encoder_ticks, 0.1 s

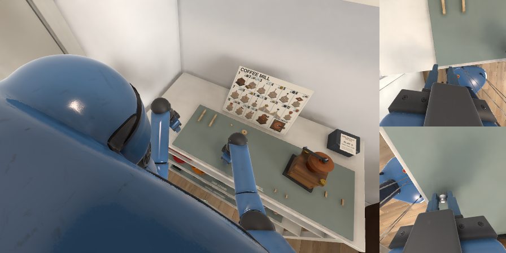R joints -41 24 64 0 -88 -50, 457 113 48, 0 0 -100, 100 2 0, 24. L joints 40 -5 124 11 -108 -41, 366 405 173, 26 -2 -97, -8 -100 0, 25. Torso joints 730. Base. Camera 82 47 882, 40 37 -84, 67 -74 0
1579,2324,2777,2047,1045,1482,24,2508,1986,3459,2174,825,1584,25,730,0,0,2048

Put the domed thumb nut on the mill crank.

1579,2324,2785,2047,1037,1482,19,2507,1986,3459,2174,825,1584,25,730,0,0,2048
